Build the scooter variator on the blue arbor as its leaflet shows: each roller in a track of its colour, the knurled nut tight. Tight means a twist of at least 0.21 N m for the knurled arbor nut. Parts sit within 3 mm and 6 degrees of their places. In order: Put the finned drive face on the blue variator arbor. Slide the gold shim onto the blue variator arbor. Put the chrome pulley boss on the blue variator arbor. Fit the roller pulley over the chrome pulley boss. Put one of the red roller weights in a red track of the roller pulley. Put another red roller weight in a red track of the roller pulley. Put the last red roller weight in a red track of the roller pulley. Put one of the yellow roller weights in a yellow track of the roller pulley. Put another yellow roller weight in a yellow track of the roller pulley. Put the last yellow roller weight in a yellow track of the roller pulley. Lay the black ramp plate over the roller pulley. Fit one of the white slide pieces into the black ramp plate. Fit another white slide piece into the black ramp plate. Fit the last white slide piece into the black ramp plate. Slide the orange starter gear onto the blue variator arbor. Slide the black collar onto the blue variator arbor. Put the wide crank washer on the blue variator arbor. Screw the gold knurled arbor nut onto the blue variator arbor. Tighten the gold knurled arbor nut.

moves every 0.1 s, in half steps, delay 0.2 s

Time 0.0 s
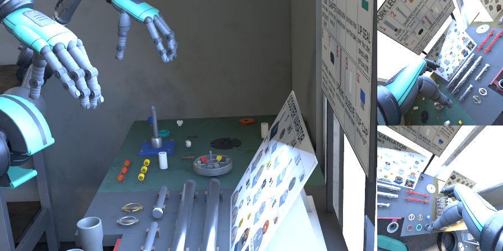C518 R447550467500600500589500455096t515488623i521606624m504606625r487607622l472604602e382538414 L470556560499600501411499545096t515512623i521394624m504394625r487393622l472396602e400562614

hold
B499503505
B498509517
B496517532
B493525547
B491531558
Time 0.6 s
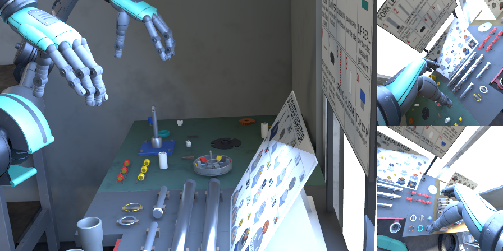C518 R449550472500600501591500458096t515488623i521606624m504606625r487607622l472604602e384538417 L468556566500600501409499542096t515512623i521394624m504394625r487393622l472396602e398562617

B490534565
B490535568
B490534566
B491530559
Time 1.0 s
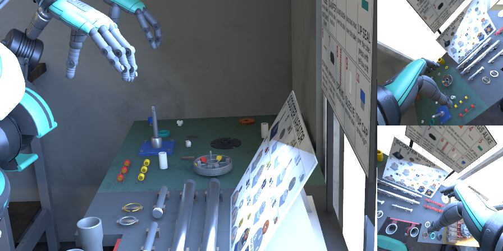C518 R457550506500600500597500475096t515488623i521606624m504606625r487607622l472604602e401538437 L459557602499600500403499525096t515512623i521394624m504394625r487393622l472396602e382562637

B493525547
B496517533
B498509517
hold
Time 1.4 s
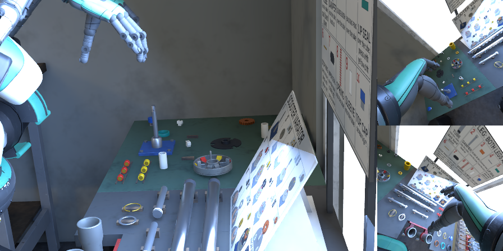C518 R458550537500600499600500491096t515488623i521606624m504606625r487607622l472604602e415538461 L444557632499600500400499509096t515512623i521394624m504394625r487393622l472396602e361562654

hold
L500498497
hold
hold
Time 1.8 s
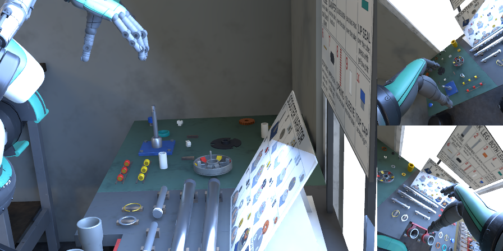C518 R458550539500600500600500493096t515488623i521606624m504606625r487607622l472604602e418538465 L442556633499600500400499507096t515512623i521394624m504394625r487393622l472396602e357562657

hold
hold
hold
Ri499500500m500490500r500497501
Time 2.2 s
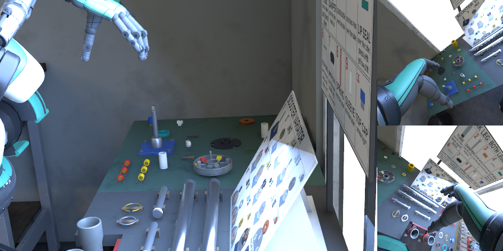C518 R458550539500600500600500493096t515488623i521606624m504606625r487607622l472604602e418538465 L442556634499600500400499507096t515512623i521394624m504394625r487393622l472396602e357562657

Ri497500500m500466493r500476499l501488505
Ri495500500m501446471r501442481l504457504
Ri495500500m502453457r502441455l507438480
Rm501475463r502465451l505452456
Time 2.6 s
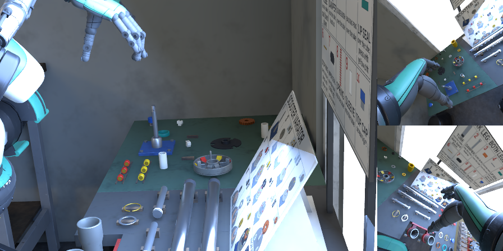C518 R458550539500600500600500493090t515488623i519606624m504580621r487589622l473596606e418538465 L442556634499600500400499508096t515512623i521394624m504394625r487393622l472396602e358562657

Rr501491469l502480458
Rm501498493r501499490l501499479
Rm501500495r501500498l501501495
Rr500500498l501500498
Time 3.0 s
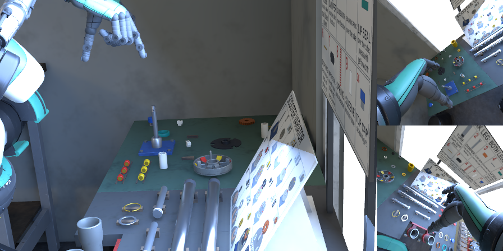C518 R458550539500600500600500493072t515488623i515605624m506544579r489540571l478538565e418538465 L442556634499600500400499508096t515512623i521394624m504394625r487393622l472396602e358562657

Rr500500498
Rr500500498l500500498
Rr500500498 Lt507496501i500497499m500499500
Lt537473501i501491496m500491499r500496499
Rl500501499 Lt557443487i503475486m500478495r499487495l497496497
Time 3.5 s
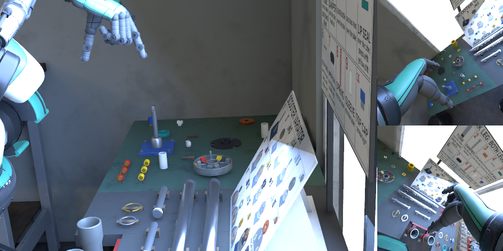C518 R458550539500600500600500493072t515488623i515605624m507544575r490539568l479538561e418538465 L442556634499600500400499508096t515512623i521394624m504394625r487393622l472396602e358562657

Rr500501499 Lt548419466i505470479m500462483r497472485l494491493
Lt508415454i504473478m500466480r496470480l490484486
Lt485441465i503485485m501479484r496480485l491484485
Lt481470481i501495495r498491492l495493493
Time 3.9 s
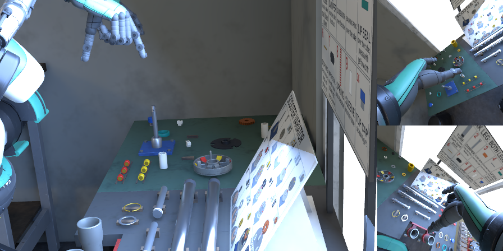C518 R458550539500600500600500493072t515488623i515605624m507544575r490540566l479539560e418538465 L442556634499600500400499507062t579442602i525368609m504361615r485371612l468391599e358562657

Li501497497m500500499l498498497
Lt493502505i501506506m500530519r501512510l499502501
Lt492511514i502515512m500585515r503561521l502526513
Lt485518517i503520515m501604473r506598492l511566504
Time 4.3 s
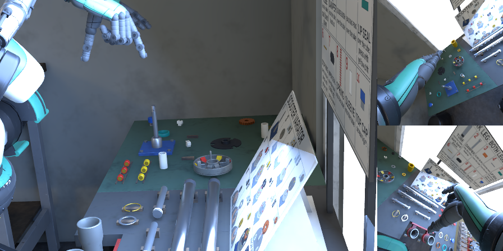C518 R458550539500600500600500493072t515488623i515605624m507544575r490540566l479539560e418538465 L442556634499600500400499507028t559398575i527360601m504351605r483357600l462382591e358562657

Lt478518513i502522513m501573444r506584449l516576470
Lt482513506m501525453r503539440l511547450
Lt490505501i499509504l506512462
Lt498502500m500500493l502499486
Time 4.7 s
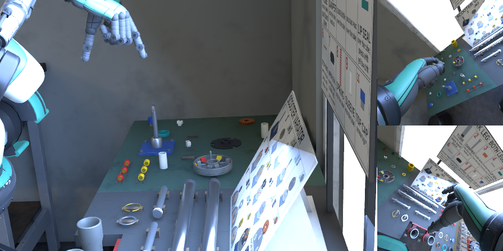C518 R458550539500600500600500493072t515488623i515605624m507544575r490540566l479539560e418538465 L442556634499600500400499507000t538417594i529385619m505460578r489462579l474461581e358562657

Lt500502500m500499495l501499496
Lm500499496
hold
hold
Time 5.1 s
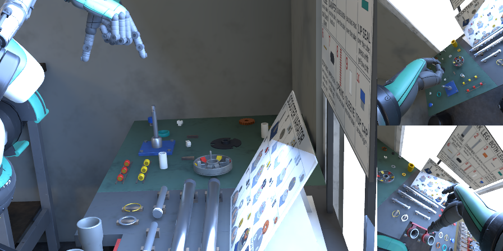C518 R458550539500600500600500493072t515488623i515605624m507544575r490540566l479539560e418538465 L442556634499600500400499507000t533421595i529390621m506460565r490462559l478462555e358562657

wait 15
L502502501500502500500
L505514506499508502500
L513528512495518504500
L524544515492530504500
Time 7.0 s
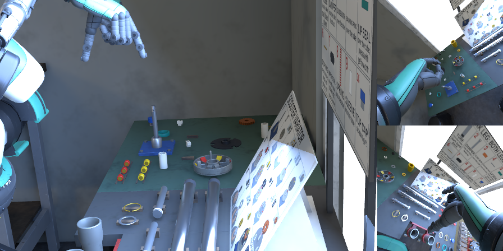C518 R458550539500600500600500493072t515488623i515605624m507544575r490540566l479539560e418538465 L443557634499600500400499509000t533422595i529390621m506460564r490462559l478462555e358562657

L533560512492540504500
L543574501492550504500
L552582486492558504500e569562527
L561586467494566501500e587564523
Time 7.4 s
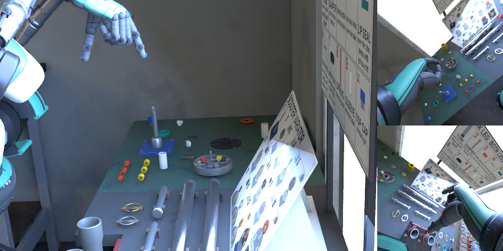C518 R458550539500600500600500493072t515488623i515605624m507544575r490540566l479539560e418538465 L448568636495600495406497534000t533422595i528390621m506460564r490462559l478462555e364571662

L563588447497574498500e596560514
L562584427498576496500e599552502
L556576412500576493500e602544492
Re500500500 L548568406501574491500e598532484
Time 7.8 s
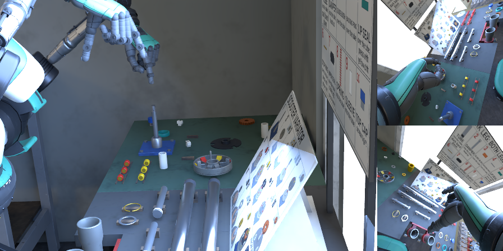C518 R458550539500600500600500493072t515488623i515605624m507544575r490540566l479539560e417538465 L461587628492600494435499576000t533422595i528390621m506460564r490462559l478462555e382584667

L538554406500568490500e584520479
L527542414503558490500e577508474
L518536427503548492500e558504478
L510526445502536494500e543502481
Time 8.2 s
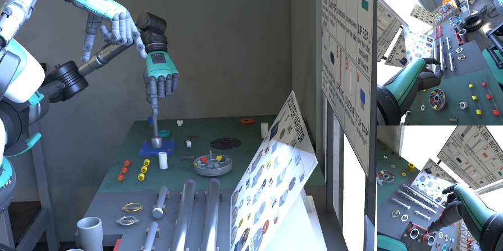C518 R458550539500600500600500493072t515488623i515605624m507544575r490540566l479539560e418538465 L471601608496600498484501599000t533422595i528390621m506460564r490462559l478462555e404592664

L506514467501522496500e527502487
L502506487500510497500e508498496
L500500497
hold
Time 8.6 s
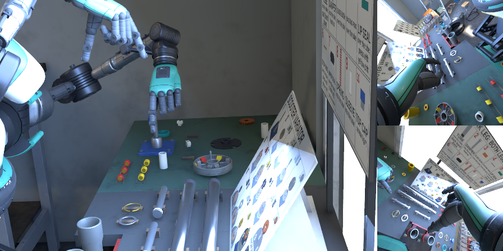C518 R458550539500600500600500493072t515488623i515605624m507544575r490540566l479539560e418538465 L474606598500600500508500600000t533422595i528390621m506460564r490462559l478462555e414592659

hold
hold
hold
hold
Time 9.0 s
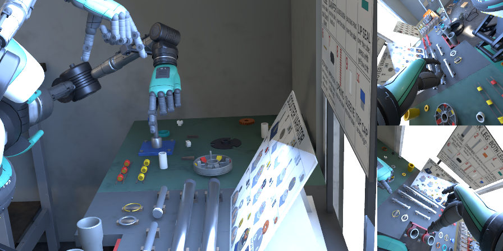C518 R458550539500600500600500493072t515488623i515605624m507544575r490540566l479539560e418538465 L474606598500600500508500600000t533422595i528390621m506460564r490462559l478462555e414592659

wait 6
R500500500502500501500
R500504503506500502500
R504508505512502504500e501504488
R504514508520504510500e500506483
R505518511529506514500e502512477
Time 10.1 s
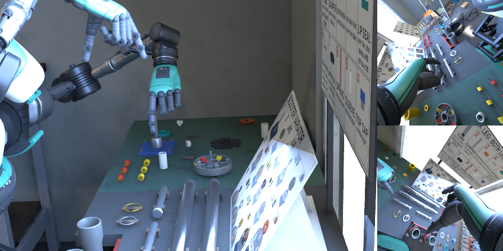C518 R458551540499600503600501493072t515488623i515605624m507544575r490540566l479539560e418538465 L474606598500600500508500600000t533422595i528390621m506460564r490462559l478462555e414592659

R507522515536508518500e504518471
R506522516542512523500e503520465
R503520520552516527500e503524458
R502516521559520535500e502528452
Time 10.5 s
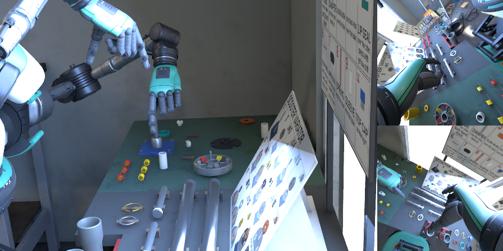C518 R459555544488596526598515489072t515488623i515605624m507544575r490540566l479539560e418541460 L474606598500600500508500600000t533422595i528390621m506460564r490462559l478462555e414592659

R503512520564526541500e499532450
R507504517570532550500e497538446
R512496511576536559500e494542444
R520484502580542570500e489546440
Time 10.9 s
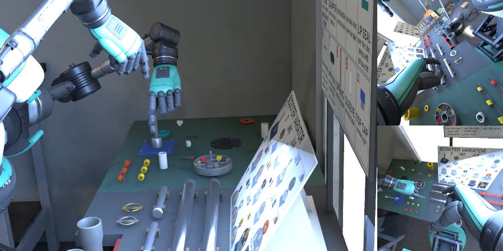C518 R459558550473569568587547487072t515488623i515605624m507544575r490540566l479539560e419546450 L474606598500600500508500600000t533422595i528390621m506460564r490462559l478462555e414592659

R534476487583548579500e484550440
R550470472586552586500e479552440
R569468451590556594500e475554443
R587472430593558601500e472558446
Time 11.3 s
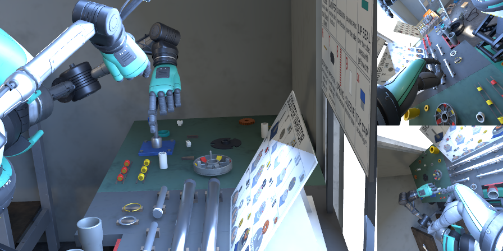C518 R465552551483502599546589506072t515488623i515605624m507544575r490540566l479539560e416556438 L474606598500600500508500600000t533422595i528390621m506460564r490462559l478462555e414592659

R605478405595558605500e469550453
R620492384599560606500
R627506365600560604500
R624524348604560599500
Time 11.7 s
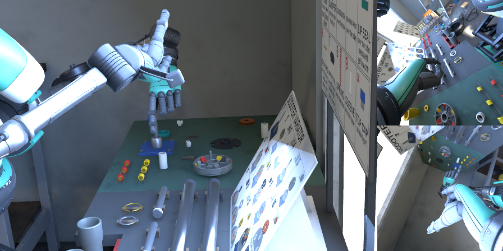C518 R488544533546449572491578561072t515488623i515605624m507544575r490540566l479539560e411567426 L474606598500600500508500600000t533422595i528390621m506460564r490462559l478462555e414592659

R619538334606562593500
R606552328607564584500
R588566329606566576500e493516493
R566576333603566566500e495506497
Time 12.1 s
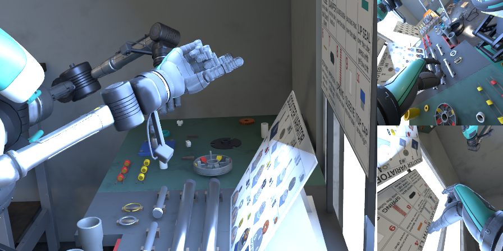C518 R517551497597475503498503600072t515488623i515605624m507544575r490540566l479539560e406574421 L474606598500600500508500600000t533422595i528390621m506460564r490462559l478462555e414592659

R544584342600568557500e498502499
R522588353594570550500e503506500
R503592369588570546500e500504500
R486594386582570539500e502500501
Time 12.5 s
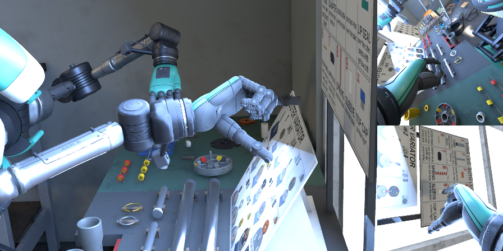C518 R529571460583539460555447565072t515488623i515605624m507544575r490540566l479539560e404576420 L474606598500600500508500600000t533422595i528390621m506460564r490462559l478462555e414592659

R471590403574568534500e502500501
R461582420565566532500
R453572435556564528500
R453564449549560525500
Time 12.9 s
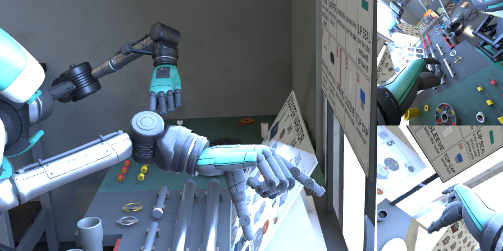C518 R524593437545582465587450494072t515488623i515605624m507544575r490540566l479539560e404577419 L474606598500600500508500600000t533422595i528390621m506460564r490462559l478462555e414592659

R453556459540554524500e502500504
R456544469532546521500e502496504
R459534478526540516500e505496503
R466526486519532514500e503498502
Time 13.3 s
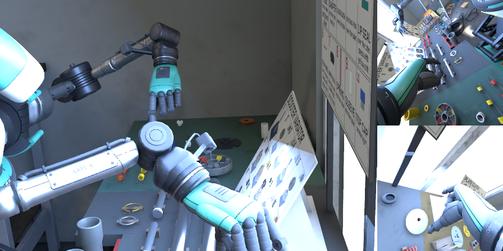C518 R513608427517597483580477444072t515488623i515605624m507544575r490540566l479539560e405578419 L474606598500600500508500600000t533422595i528390621m506460564r490462559l478462555e414592659

R475518490513524512500
R483512493509516509500
R490506497505508503500
hold
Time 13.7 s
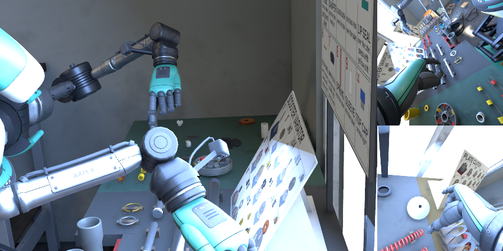C518 R506614424505600495567493426072t515488623i515605624m507544575r490540566l479539560e405578419 L474606598500600500508500600000t533422595i528390621m506460564r490462559l478462555e414592659

hold
hold
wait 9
R500512500t500503501i500491502
R499528502t500508502i500486502
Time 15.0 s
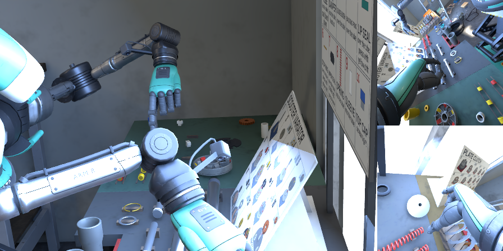C518 R505614424504600496565494424072t515488623i515605624m507544575r490540566l479539560e405578419 L474606598500600500508500600000t533422595i528390621m506460564r490462559l478462555e414592659

R499538502499500502500t500511501i500484501
R500538500t500512500i500488500 L499500502500498500500
R500530500t500510500i500489500
R498518499t500511500i500495500
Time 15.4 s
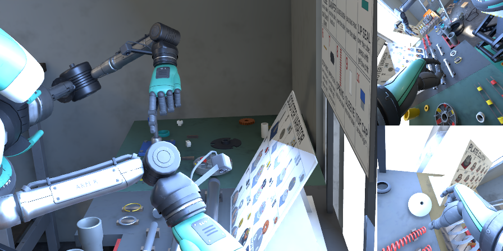C518 R505620424503600495565494425054t515498625i515589626m507544575r490540566l479539560e405580419 L474606598500600500508500600000t533422595i528390621m506460564r490462559l478462555e414592659

Rt500512500i500496500
Rt500503500i500496500
Rt500513499i501483498m500500497r500500498l500500498
R500500500t500502500i500499500m499500500r500500499l501500500
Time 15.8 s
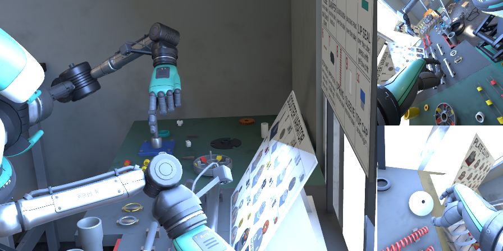C518 R505624424503600495565494424036t515511625i515581626m507544575r490540566l479539560e405581419 L473606598500600500507500600000t533422595i528390621m506460564r490462559l478462555e414592660

Rt500508499i500495499m499500500
Rt500497500i500508501m500500501r500500501l500500501
Ri500505500
hold
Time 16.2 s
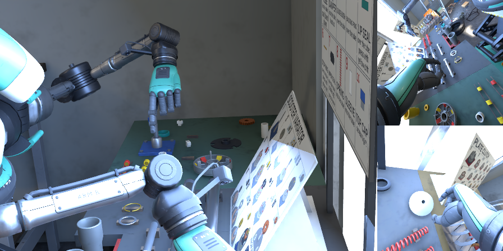C518 R505624424503600495565494424026t515518624i515573625m506544574r490540565l479539559e405581419 L473606598500600500507500600000t533422595i528390621m506460564r490462559l478462555e414592660

hold
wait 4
R505514506
R511534513
R516550516e519504508
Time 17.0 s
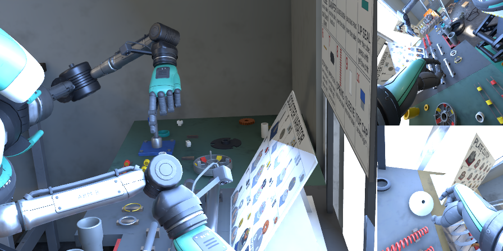C518 R505624424503600495565494424032t515515624i515579625m506544574r490540566l479539559e405581419 L473606598500600500507500600000t533422595i528390621m506460564r490462559l478462555e414592660

R520558517
R518556516
R514552515
R507540507
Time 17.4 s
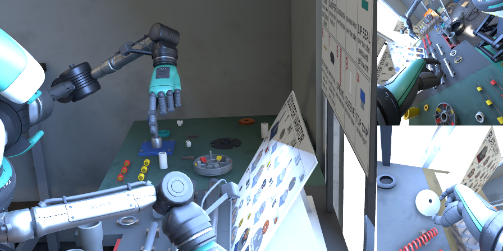C518 R508634427503600495565494424032t515514624i515579625m506544574r490540566l479539559e409583421 L473606598500600500507500600000t533422595i528390621m506460564r490462559l478462555e414592660

R500530503
R499520502
R500516500
hold
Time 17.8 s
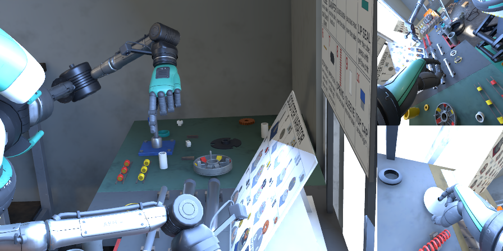C518 R510643429503600495565494424032t515514624i515579625m506544574r490540566l479539559e411585422 L474606598500600500507500600000t533422595i528390621m506460564r490462559l478462555e414592660

hold
R500502500 L500498500
Ri499502501
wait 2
Ri500502500
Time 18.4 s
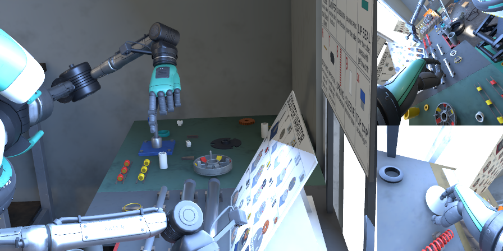C518 R510645429504600495565494425032t515514624i515578626m506544574r490540566l479539559e411586422 L473606598500600500507500600000t533422595i528390621m506460564r490462559l478462555e414592660

hold
R498504499i500503500
hold
R501506498
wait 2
R500504500i500502499
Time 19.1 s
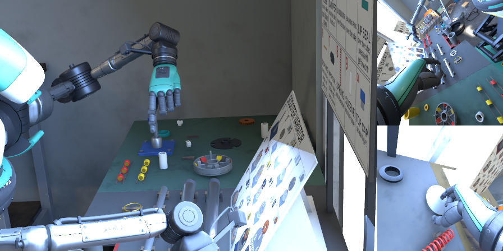C518 R510646429504600495565494425032t515514624i515579626m506544574r490540566l479539559e412586422 L473606598500600500507500600000t533422595i528390621m506460564r490462559l478462555e414592660

R500506500
hold
Ri501500500
hold
hold
Rt500505500
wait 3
R501506498t500504500
Rt500504500
Rt500504500
Rt500504500
Rt500504500
Rt500501500i500498501
Rt500507499i500492500m500500499r500500499l500500499
Rt501515497i501484498m500500497r500500497l501500497
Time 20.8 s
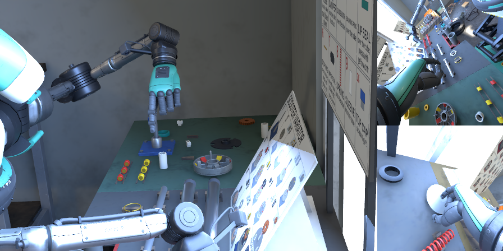C518 R510646429503600496565495424030t515518625i515581625m506544574r490540566l479539559e412586422 L473606598500600500507500600000t533422595i528390621m506460564r490462559l478462555e414592660

R500506500500502500500t502520496i502480497
Ri502483497m500500497r500500497l501501497
R499504502500500500500t502518496i502480496m500500497r500500497
R500502500m500500497r500500497l500500498
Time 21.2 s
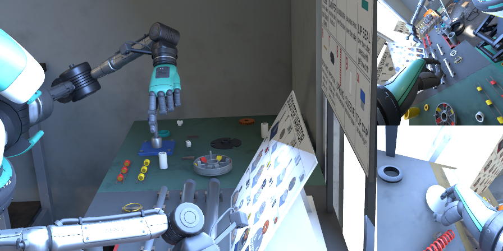C518 R510646429504600496565494424023t515522624i515577625m506544571r490540563l479539557e412586422 L473606598500600500507500600000t533422595i528390621m506460564r490462559l478462555e414592660

R500490500m500500497r500500497l500500498
R498474503500498500500
R491454516498492499500m500500497r500501497l500501498
R485444531498484499500
